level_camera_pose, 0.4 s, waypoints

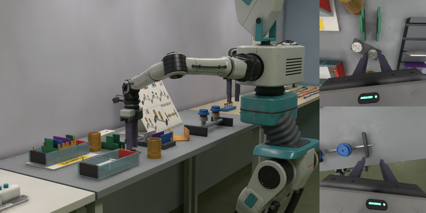R 413 353 2503, 0 100 0, 76 0 65, 56. L -120 471 1900, 0 100 0, 40 0 92, 38. Base. Camera 1281, 0 15 99, 100 0 0
R603588876500600500576500565056 L470618725500600500540500592038 B500500500

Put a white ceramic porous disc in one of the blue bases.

L472602727499600500541500591035
